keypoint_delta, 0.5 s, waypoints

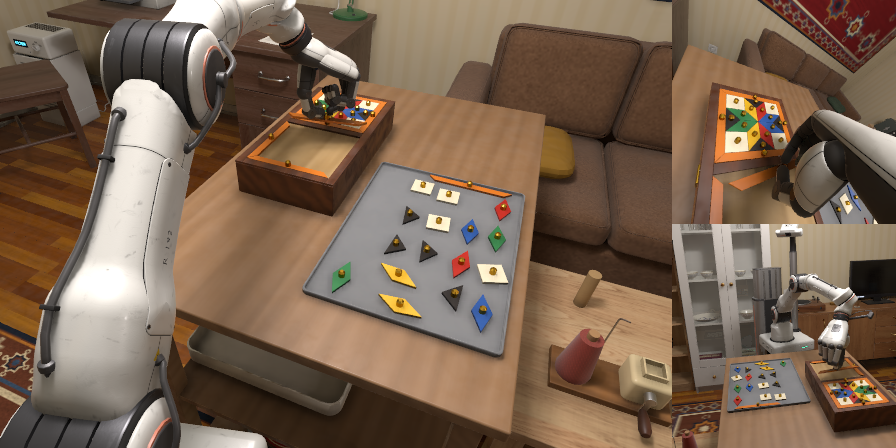R -9 459 939, 0 100 -1, 87 0 50, 0, tips 24 52 155, 26 79 157, 9 62 101, -14 58 89, -30 56 81. Base. Camera 578, 2 63 77, 100 -3 0

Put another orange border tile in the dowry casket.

R490513509501499500503499496t500503499i500499499m500500500r500500500l500500500 B500500500
